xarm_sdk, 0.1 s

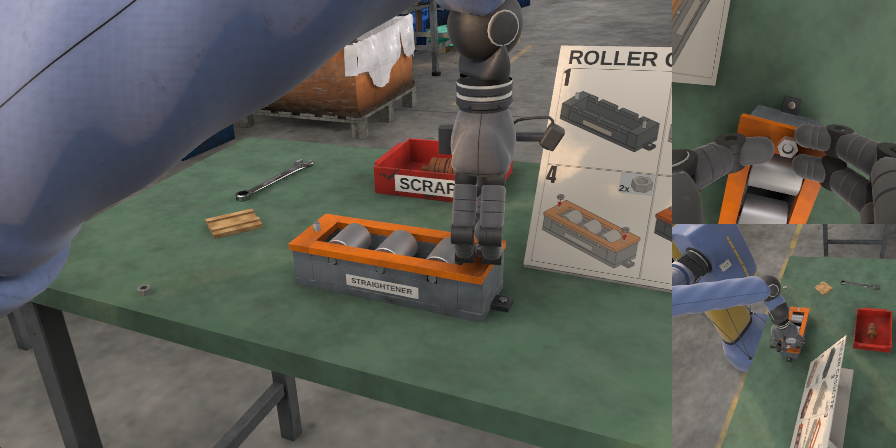R 684 -316 923, -1 0 -100, -89 -45 1, 16, tips 0 -20 158, 15 19 160, -15 18 160. Base. Camera 63 -713 1306, 63 65 -42, 69 -72 -8
arm.set_servo_cartesian([683.8, -316.1, 922.6, 179.7, 0.1, -63.0])
arm.set_gripper_position(91)
arm.move_thumb(0.0, -20.3, 158.2)
arm.move_index(15.2, 18.6, 160.2)
arm.move_middle(-15.2, 18.4, 160.5)
base.move(0.0, 0.0, 0.0)

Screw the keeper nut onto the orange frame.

arm.set_servo_cartesian([683.1, -315.4, 922.8, 180.2, 0.2, -38.1])
arm.set_gripper_position(92)
arm.move_thumb(0.0, -20.2, 158.2)
arm.move_index(15.2, 19.1, 160.1)
arm.move_middle(-15.2, 18.5, 160.4)
